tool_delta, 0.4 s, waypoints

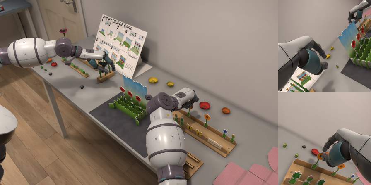R 203 824 875, 36 89 28, 71 -46 53, 0, tips 24 62 148, 30 93 155, 9 55 93. L -212 771 1121, 37 93 7, -91 38 -16, 0, tips 24 -60 149, 30 -96 155, 8 -54 93. Base. Camera 922, -3 64 77, 100 4 0

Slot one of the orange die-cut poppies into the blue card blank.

R500498506500500500501t500497501i500502499m500500500 L500500500t500499500i500500500m500500500 B500500500
